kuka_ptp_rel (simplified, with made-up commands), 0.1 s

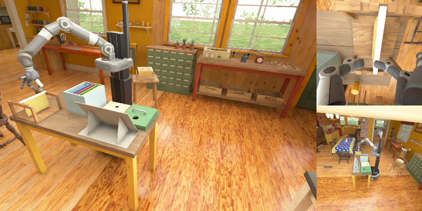R joints 26 51 6 80 -22 59 44, 662 -237 213, -1 0 -100, 22 -97 -1, 24, tips 0 -25 158, 30 124 157, 0 22 160, -30 124 157. Torso joints 863. Base. Camera 1236 1311 844, -75 -44 -49, -53 85 4

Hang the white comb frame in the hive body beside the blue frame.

PTP_REL {A1 0.12, A2 1.42, A3 -0.13, A4 -2.53, A5 -0.29, A6 1.31, A7 -0.89}
GRIP(24.2)
